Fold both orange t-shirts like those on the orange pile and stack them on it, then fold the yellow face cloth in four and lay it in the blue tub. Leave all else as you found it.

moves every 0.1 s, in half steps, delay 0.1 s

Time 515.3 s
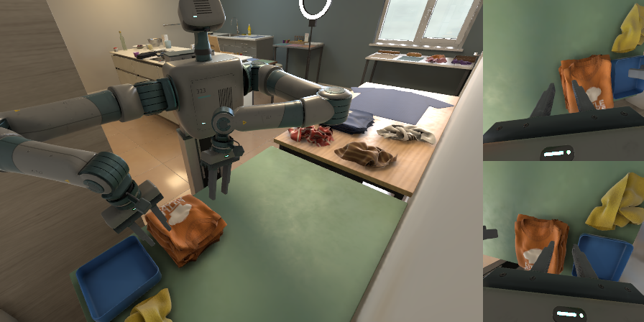C535 R437633351514598515432520429046e347555365 L475633391486598485433479429044e568564417

R505496479497484499500 L520492512495512498500
R506494460495474498500 L535486517491518500500
R508494448493466499500 L546482521489524501500
R507494439491462500500 L552480524487526501500
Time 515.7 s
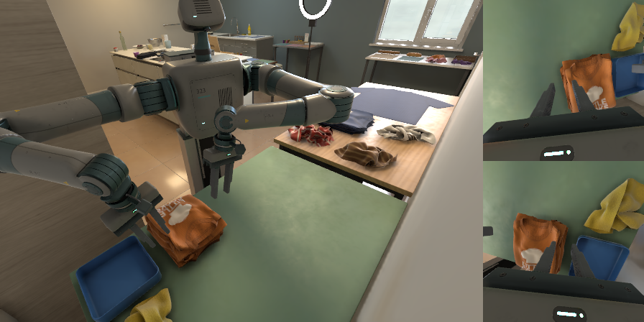C535 R437633348513598515437520425039e348555364 L478632392485598484429478433044e571563419

R510494435488458500500 L557480525487528501500
R507494434488458500500 L557480525487530501500
R507496434488458500500 L559480524488530500500
R504496434488458500500 L558482523488530500500
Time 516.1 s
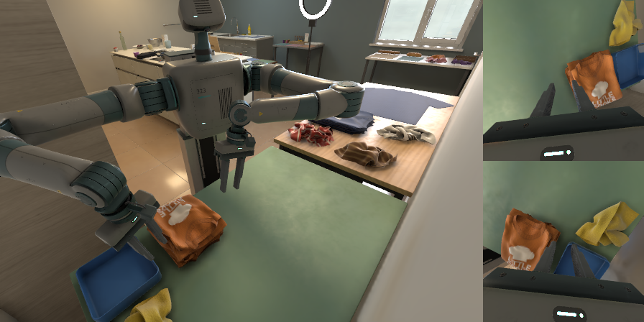C535 R438632338511599513455516412039e353554361 L486629396482596479420473446044e581562426

R504496434488458500492 L560482522488528500500
R504498434491458500500e532494480 L560484522487530501500
R504498434491458500500e539488479 L560486522484530500500
R504500432492458502500e542492477 L563488523481532499500
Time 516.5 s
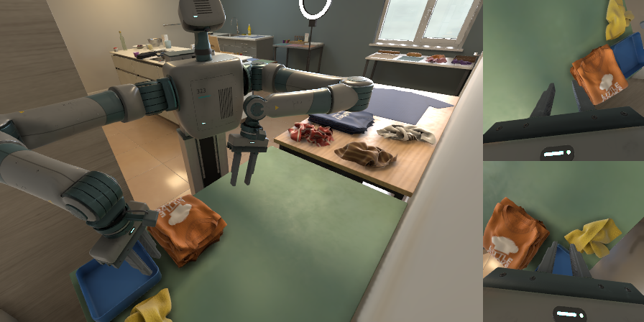C535 R439632327508599510477511403031e357554358 L495627399478595476413470462044e592561436

R503502430492458502500e542500477 L564490522477532499500
R501506427495458503500e546500477 L566488521474532498500
R500510425495458503500 L566488521474532498500
R499514423495458503500 L566490521474532498500e565508610
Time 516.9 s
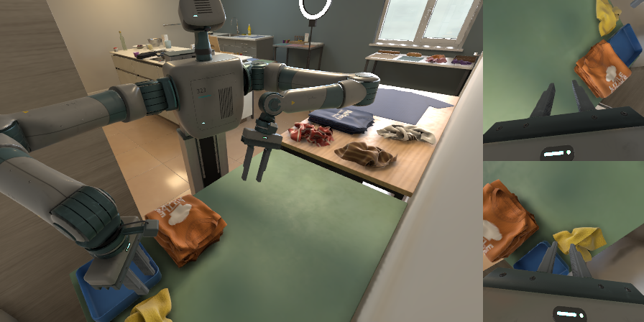C535 R439633315505600508500508400031e363553354 L505625402474591469407467481044e604562449

R499516423495458503500 L567490518474532498500
R498520426495458503500 L567490518474534498500
R497524429493458504500 L569492517474534498500
R498524430493458504500 L569492517474532498500
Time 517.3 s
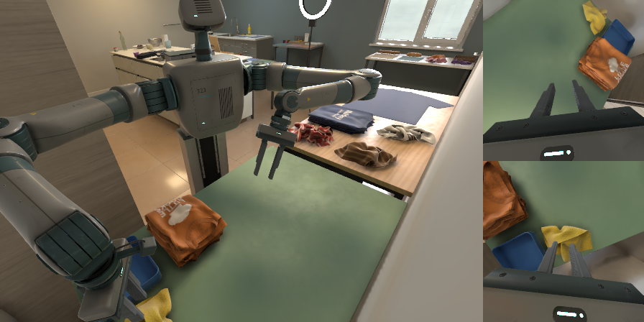C535 R439636303502600507523507403031e371553350 L516623404468587462406467503044e614563467

R497526433493458504500 L569494517474532498500
R497526437495458503500 L569494517472532499500
R496528443495458503500 L568496515472532499500
R497530449496462502500 L568496515471532498500
